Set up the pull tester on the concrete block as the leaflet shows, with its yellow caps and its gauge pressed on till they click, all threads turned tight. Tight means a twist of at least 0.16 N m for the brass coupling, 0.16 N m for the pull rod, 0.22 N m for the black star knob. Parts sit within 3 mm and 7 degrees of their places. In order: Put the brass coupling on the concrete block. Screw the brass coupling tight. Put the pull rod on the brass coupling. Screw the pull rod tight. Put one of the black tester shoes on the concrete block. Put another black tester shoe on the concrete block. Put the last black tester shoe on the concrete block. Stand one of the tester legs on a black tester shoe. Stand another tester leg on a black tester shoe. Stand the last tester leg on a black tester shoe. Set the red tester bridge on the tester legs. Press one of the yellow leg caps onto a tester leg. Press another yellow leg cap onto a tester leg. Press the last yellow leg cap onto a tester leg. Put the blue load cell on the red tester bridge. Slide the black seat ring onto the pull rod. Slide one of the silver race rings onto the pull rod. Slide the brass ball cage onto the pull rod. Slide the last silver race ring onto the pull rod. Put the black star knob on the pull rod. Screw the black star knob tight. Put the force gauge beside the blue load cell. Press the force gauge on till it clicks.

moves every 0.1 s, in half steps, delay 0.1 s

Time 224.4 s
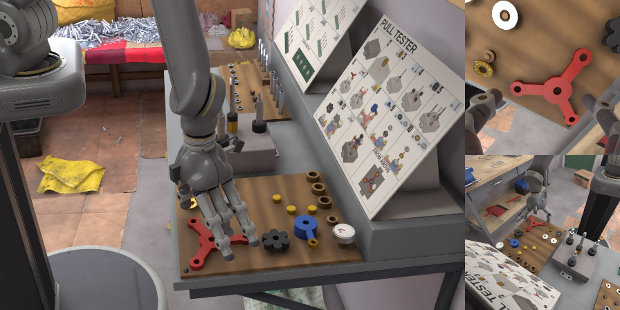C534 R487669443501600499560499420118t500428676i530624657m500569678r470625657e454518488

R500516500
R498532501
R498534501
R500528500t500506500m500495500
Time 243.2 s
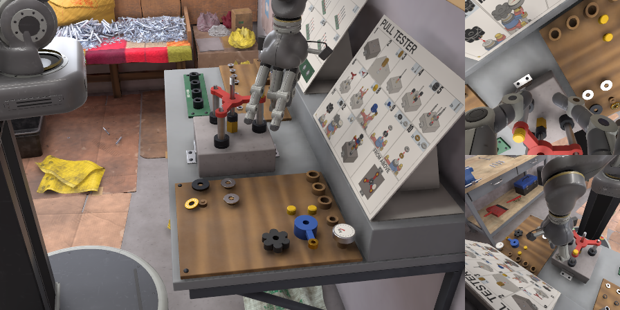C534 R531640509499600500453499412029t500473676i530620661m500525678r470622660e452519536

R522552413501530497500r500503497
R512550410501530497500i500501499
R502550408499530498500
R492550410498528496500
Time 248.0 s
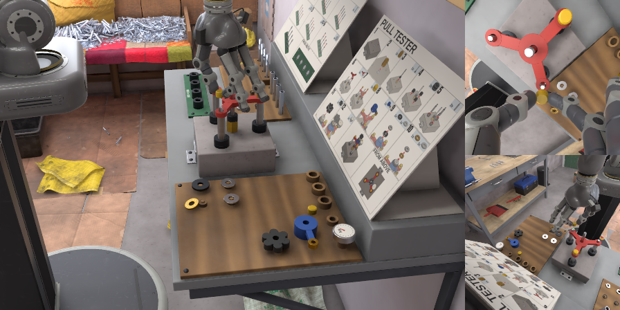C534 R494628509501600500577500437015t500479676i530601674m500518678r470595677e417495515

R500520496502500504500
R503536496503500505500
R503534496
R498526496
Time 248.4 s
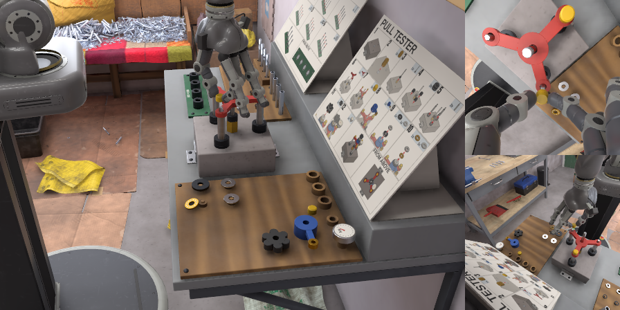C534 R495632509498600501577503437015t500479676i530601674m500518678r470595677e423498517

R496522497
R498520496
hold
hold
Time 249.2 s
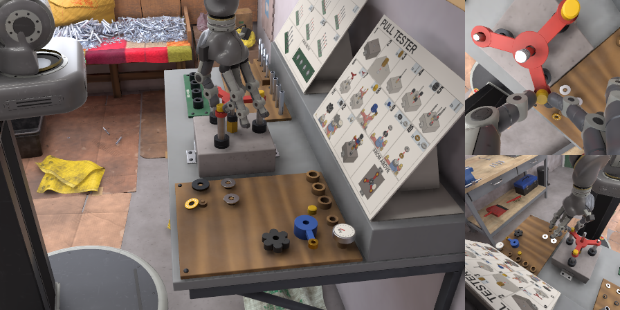C534 R494637509498600501577502437015t500479676i530601674m500517678r470595677e426498517

R499508498t500524489m500464481r500505497
R498514496t500525489i500504497m500464481r500501499
R498518496m500464481r500497501
R498520496500498500500i500497502
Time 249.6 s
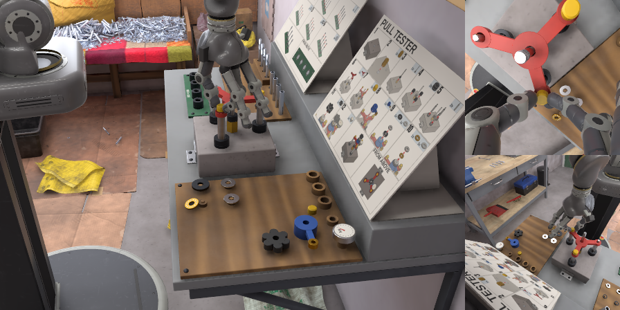C534 R494637509498600502577502436013t500481675i530610669m500517677r470599674e426499518

R498520496i500495503r500497501
hold
hold
R498512496t500519492i500497502m500471486r500499501
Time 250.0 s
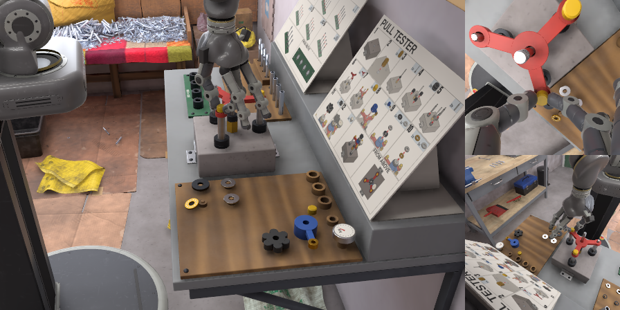C534 R494638509499600502578502437012t500481675i530605672m500516677r470595676e427499518

R498504496t500516494i500497502m500476490
R498500496t500513495m500479492
R498496496t500512496i500499500m500482493
R498496496t500510497i500501499m500484494
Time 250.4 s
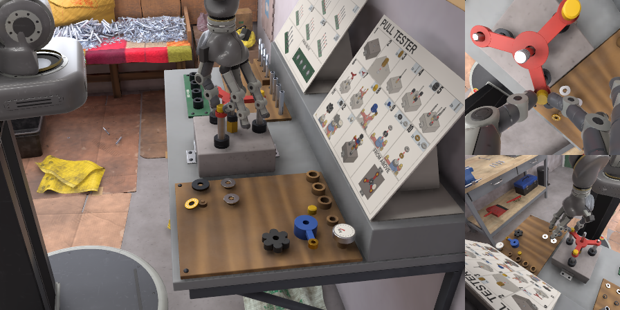C534 R494637509498600501578502437013t500480675i530602674m500517678r470594676e426499517

Rt500509497i500501499m500485494
Ri500498501m500486495
Rt500509497m500487495
R499500498t500506498i500498501m500490497
R499504498t500502499i500501500m500496499
R499506498t500499500i500502499m500501500
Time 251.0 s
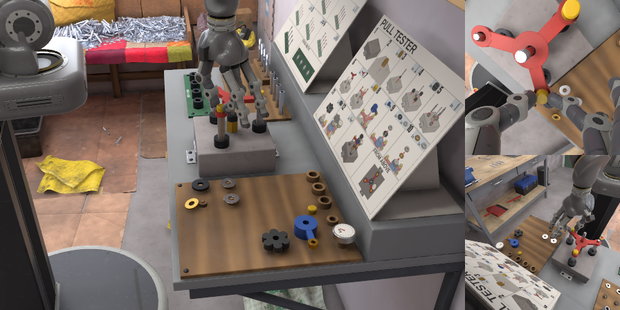C534 R494637509498600501578502437014t500480676i530600674m500517678r470594677e426499517

R498506496t500498500m500502500
R498502496t500497500m500503500
R498484496t500496500m500504500
R502464495500496500500t500494500i500511493m500506500r500515492
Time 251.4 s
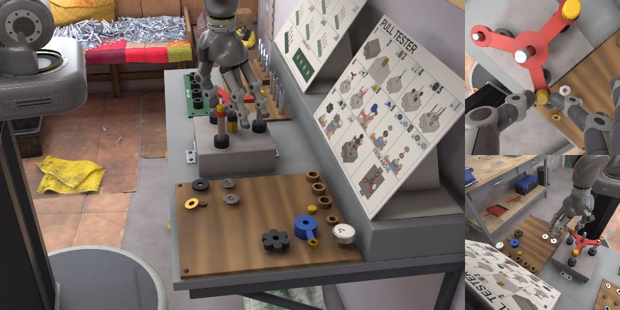C534 R494637509498600501578502437020t500477676i530602673m500520678r470594677e426499518

R511454486500480500500t500496500i500514491m500504500r500520489
R525460474500460500500i500514491r500523485
R541494460500440500500i500511491r500516489
R549528454501424502500i500507494r500511491
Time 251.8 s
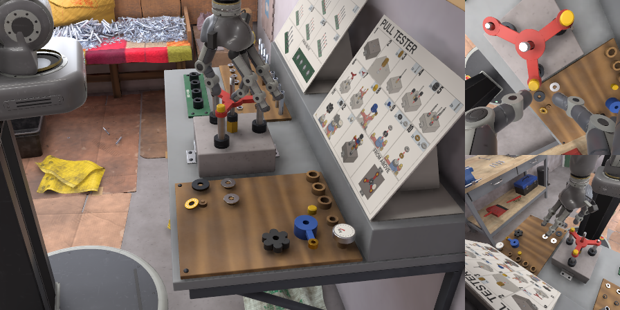C534 R499628505499600501590502456028t500473676i530616664m500524678r470615665e422497515

R553546450500418500500i500508493r500507494
R554548447501416497500i500509492
R553548445501414497500
R555550444501412497500
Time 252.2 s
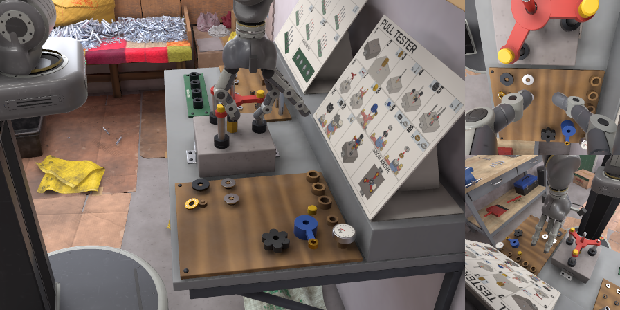C534 R511637494498600500598502519029t500473676i530622660m500525678r470624657e437503511

R557552443501412497500
R558552445501412497500
R556552446501410497500
R556552446501410497500
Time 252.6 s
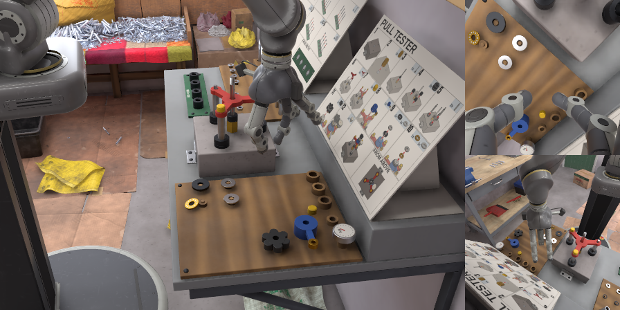C534 R524648482498600500563502577029t500473676i530622659m500525678r470624657e451513501

R557550443501412497500
R557550443501412497500
R556550446501412497500
R553548450501416497500
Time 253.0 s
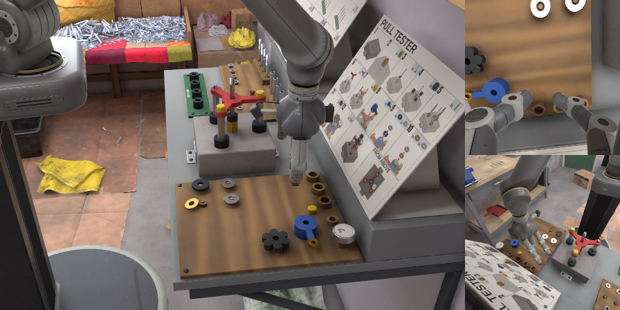C534 R537660470498600500498500600029t500473676i530622659m500525678r470624657e462526487

R539542461501436497500
R524536475501462497500
R510522488499484498500
R503508496499496498500
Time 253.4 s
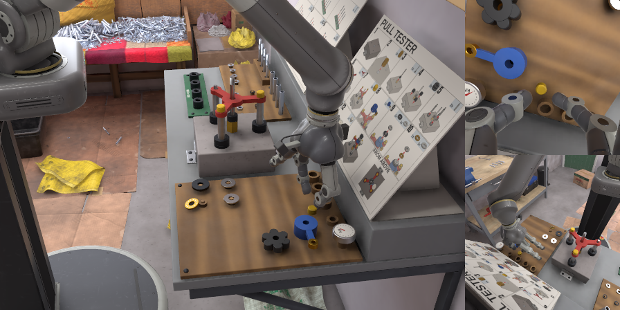C534 R544668463499600500458499591029t500473676i530622659m500525678r470624657e468539477

hold
R499502503499500498500
hold
hold
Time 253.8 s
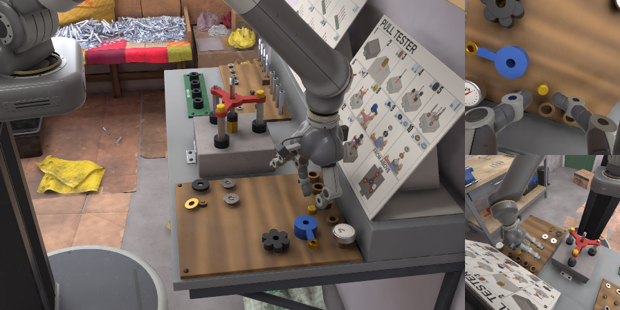C534 R545669463500600500457500590029t500473676i530622659m500525678r470624657e468539477

R500512500
R498528501
R498536501
R499534498t500502500i500502498m500497500
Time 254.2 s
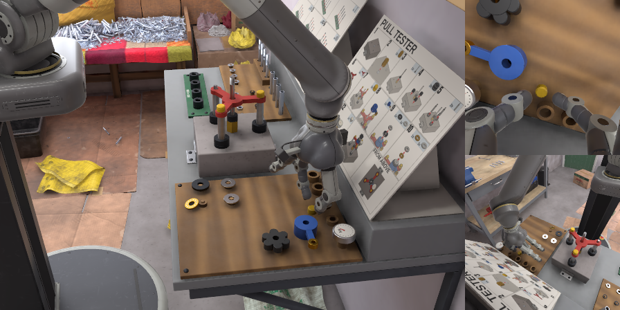C534 R545673464499600499457500590029t500473676i530622659m500525678r470624657e470542477

R500522496t500506500m500494500
hold
R496504495t500506500m500494500
Rt500506500m500494500
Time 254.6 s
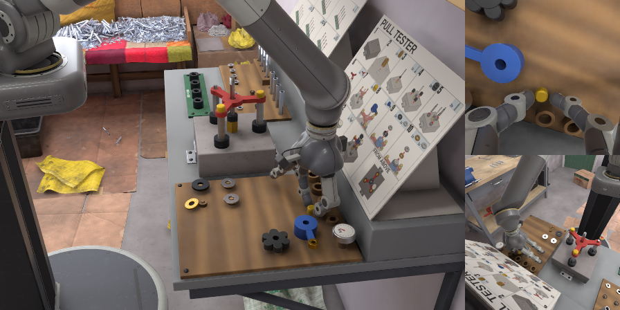C534 R545676464500600499457501590020t500477676i530621660m500520678r470624657e470544477

Rt500506500m500494500
Rt500502499m500496498
R498506496500498500500t500504498i500501499m500492497r500496504
Rt500505497i500496504m500490495r500493506
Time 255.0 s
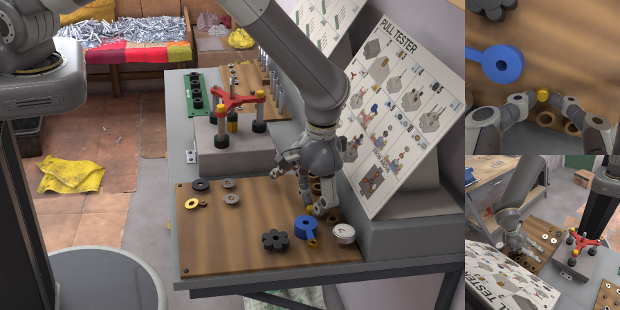C534 R545676464500600500457500590015t500480676i530621660m500518679r470624657e470544476

R497504499i500492506m500490496r500493506
Rt500506498i500491507m500490496r500492506
Rt500505498i500492506m500491497r500492506
R497488499t500506498i500492505r500492506
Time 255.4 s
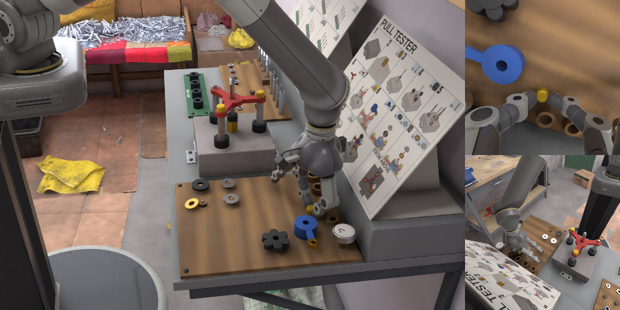C534 R545676463500600499456501590014t500480676i530614666m500517678r470616664e470544476

R498468501i500496503r500492505
R499450521500506500500t500505499i500498501m500493498r500492505e491466531
R498442550500512500500t500503499i500499500m500495499e490456547
R496444575501516502500i500503497r500498501e488454557
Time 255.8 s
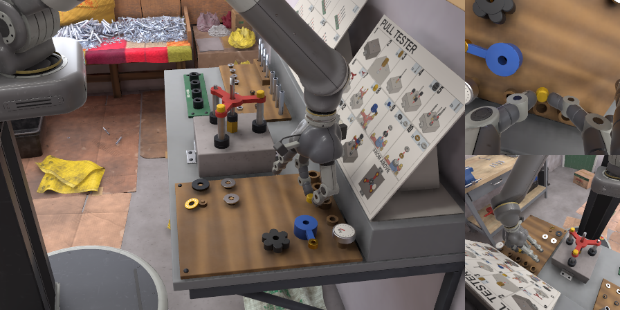C534 R545668467500600499459501591014t500480676i530608670m500517678r470606671e468539479

R496448589501518502500t500504499i500502498m500493498r500501499
R495452596500518500500t500505498i500498501m500492497r500501499
R495452596500518500500i500495503m500491497r500499501
R492452593501520502500t500506498i500493504r500496502
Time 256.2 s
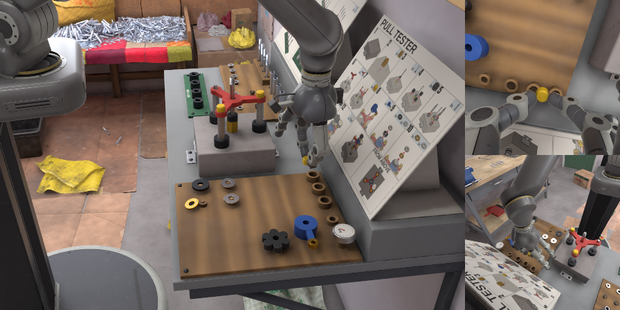C534 R544656487501600500472501596014t500479676i530608670m500517678r470606671e465529491

R485452587501520502500i500493504m500491497r500493504
R475448581501520502500t500506498i500493504
R465444575501522502500i500493503r500494503
R454446571502522499500i500495502r500495502
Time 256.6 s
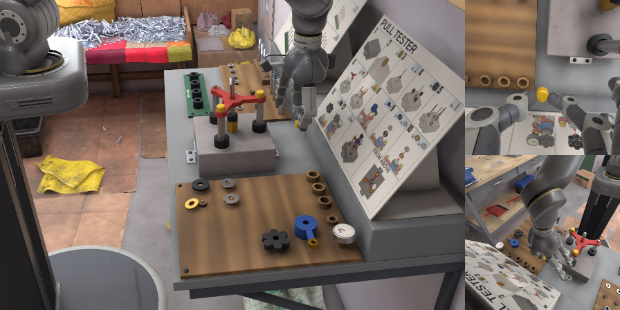C534 R540644508500600499488501599014t500480676i530600674m500517678r470599674e459520502

R445446569502522499500
R434446561501522502500
R428448553501520502500
R422450545501520502500
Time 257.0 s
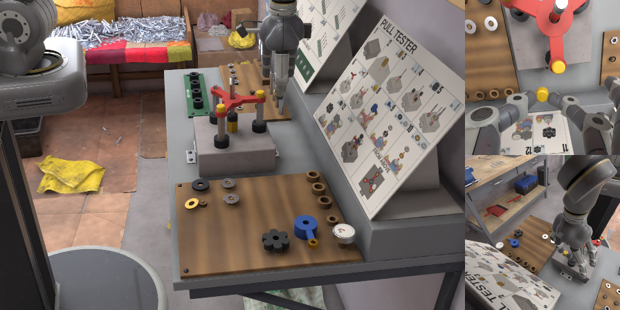C534 R525630524501600499507500600014t500480676i530596676m500517678r470595676e442507511

R415450539501520502500i500499501
R412450534501520502500
R411452532501518502500
R411460532502518504500
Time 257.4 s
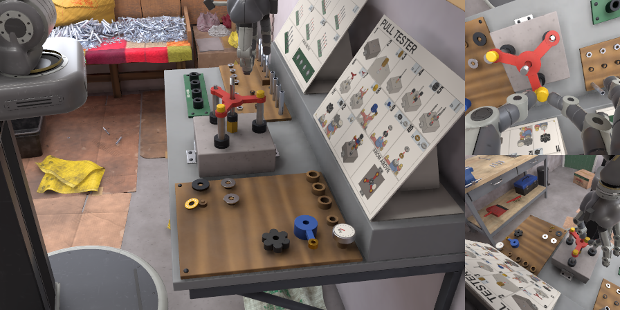C534 R508620532501600500521500598014t500480676i530595676m500517678r470595676e428499513

R413470531502518504500
R434506523499514503500
R461550512499508503500
R486566503
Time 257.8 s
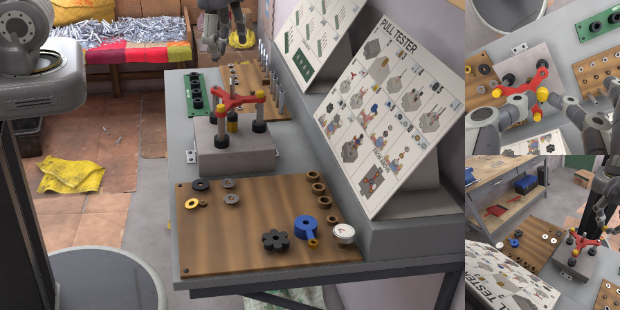C534 R491618538501600499533500595014t500480676i530595676m500517678r470595676e412494513

R497554499
R496530497
hold
Rt500505499i500501499m500493498r500501500
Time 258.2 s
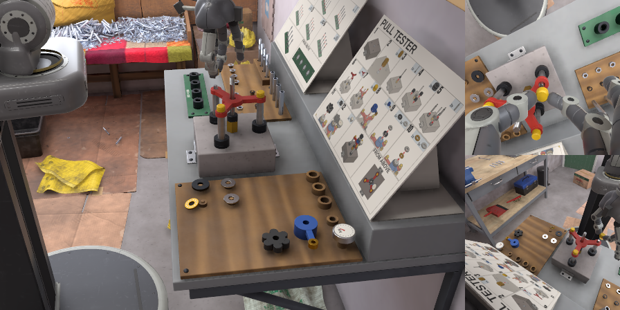C534 R491628539499600500533501594014t500480676i530595676m500517678r470595676e418496514

Rt500503499i500506497m500495498r500505498
R499502498i500510495r500509496
R501514497i500511494r500510495
R500530496496500502500i500509495r500509495
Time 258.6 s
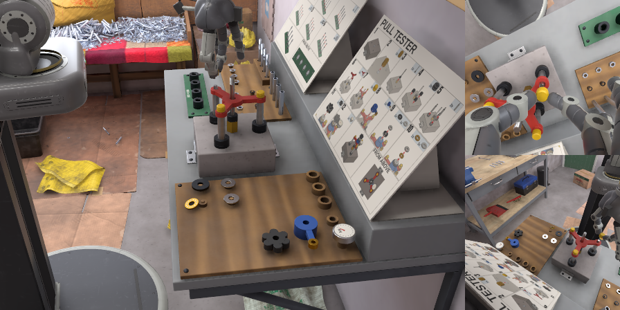C534 R491628539499600500533500594015t500479676i530602673m500517678r470601673e418496514

R498536496
R499528498i500504498r500504497
R496522497
R498520496
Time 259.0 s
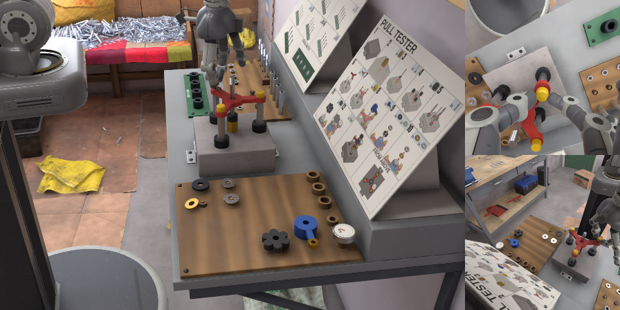C534 R491635539498600498533503594015t500479676i530609669m500517678r470608669e423497516

R498514496
R498506496
hold
hold
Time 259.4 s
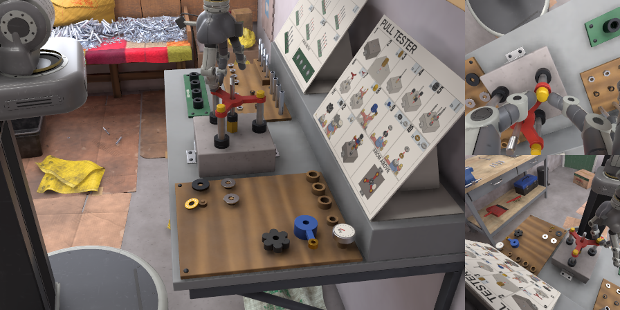C534 R491637538498600498533502594015t500479676i530610669m500517678r470609668e425498516

hold
Rt500506498i500501499m500491497r500501500
R499508498t500510496i500499501m500485494r500497502
R499514498t500512496i500496503m500482493r500492505
R498518496t500513495i500493504m500481492
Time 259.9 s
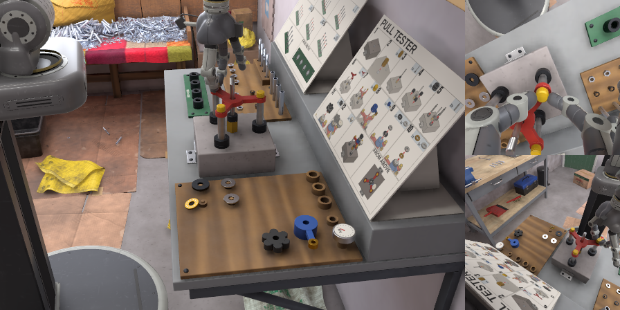C534 R491637538499600498533502594013t500480675i530610668m500517677r470609669e425498516

R498520496t500515495i500496503m500478491r500492504
R496518497t500517493i500497501m500474489r500494503
Rt500519492i500497501m500471487r500494503
Rt500522491i500499500m500468485r500495502
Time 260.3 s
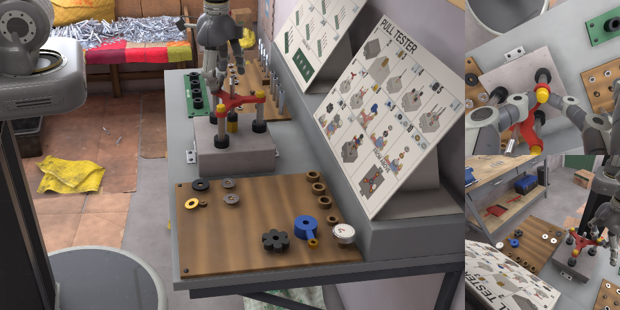C534 R491638538499600498533502594012t500481675i530603673m500516677r470599674e426498516

Rt500524490i500496502m500465482
R496514497t500521491i500494503m500468484r500497501
R496510497t500517494i500494503m500474489
R496504497t500514495i500496502m500478492
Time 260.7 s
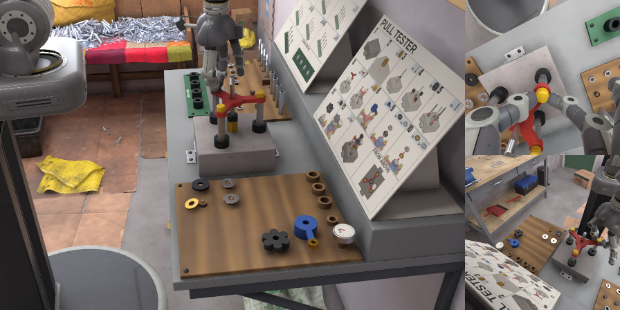C534 R491638538499600498533502594012t500481675i530599675m500516677r470595676e426498516

R496498497t500512496i500497501m500481493
R498494496t500507498i500495502m500489497r500496502
R498496496t500506498m500490497r500497501
Rt500505499i500499500m500493498r500500501
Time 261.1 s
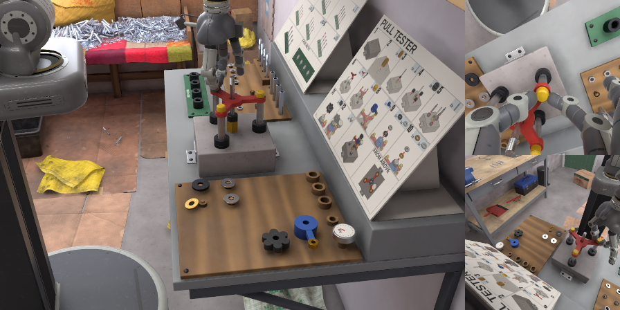C534 R491637538499600498533502594013t500480676i530594677m500517678r470593677e425498516

Rt500506498i500502499m500491497r500503499
Ri500502499m500490496
Rt500505498m500492497r500501499
R499504498500498500500t500502499i500499500m500497499r500499500
R499506498t500499500m500501500
R498506496t500498500i500499501m500502500r500499501
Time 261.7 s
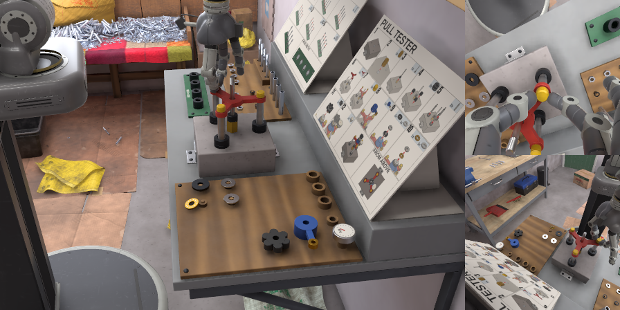C534 R491637538499600498533502595014t500479676i530595676m500517678r470594676e425498516

R498502496t500497500m500504500
R496482497t500495500m500505500
R497458499t500494500i500514492m500507500r500515492
R499430498t500496500i500521488m500505500r500519490
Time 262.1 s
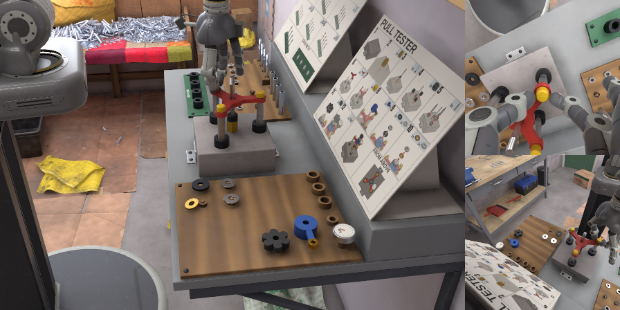C534 R491636538498600498532502595021t500477676i530594677m500521678r470594677e424498516

R501412493500504500500i500523486r500519489
R512418474500524500500i500518488r500515490
R523440451500548500500t500497500i500511491m500503500r500512490
R535484430501568502500t500488500i500507494m500511500
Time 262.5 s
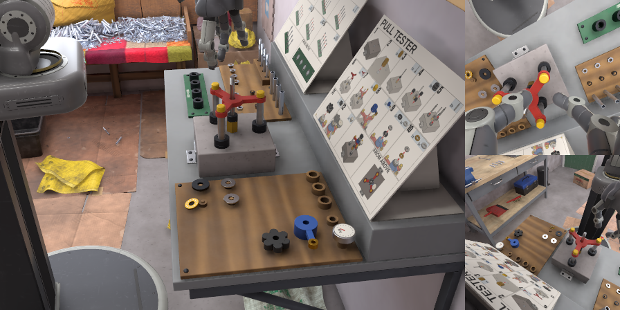C534 R492619536499600498540502592029t500473676i530617663m500526678r470614666e413494513

R541528416503584501500t500486500m500514500r500506495
R546548411502588499500i500505496m500511500
R544548412499588498500r500502498
R543546410499590498500i500503497
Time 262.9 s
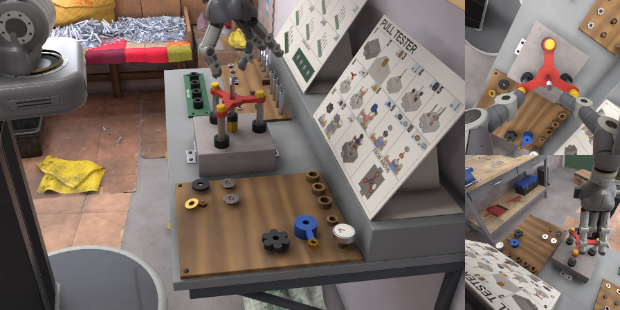C534 R501621520498600500585501553053t500461676i530622660m500538678r470624657e420496511

R543546410501590497500
R543548410500588496500
R543548410498588496500r500503497
R544548412498588496500r500503497
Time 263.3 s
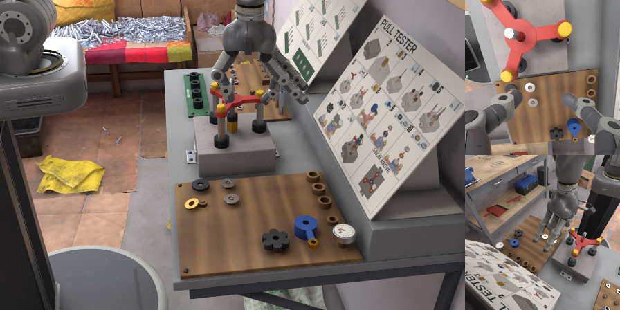C534 R511631500499600501599501486057t500459676i530625657m500539678r470621661e433502509

R544548412498588496500
R543546410498588496500r500503497
R543546410498588496500r500503497
R544548412498588496500
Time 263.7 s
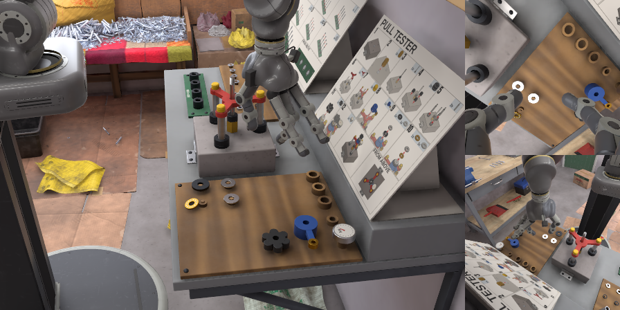C534 R521641481500600500567500426058t500458676i530625657m500539678r470619662e448511508

R544548412496588497500r500503497
R546548411496588497500r500507494
R544548412497588499500r500507494
R541550416497584499500
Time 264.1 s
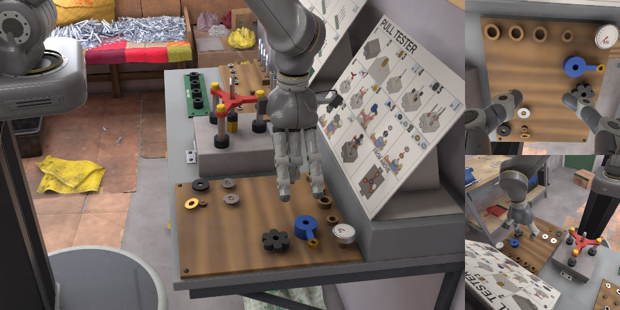C534 R531651462500600498504498400058t500458676i530625657m500539678r470618663e463525505

R538552426496574497500
R524550453498546496500
R510542480499518498500
R502524495499504498500
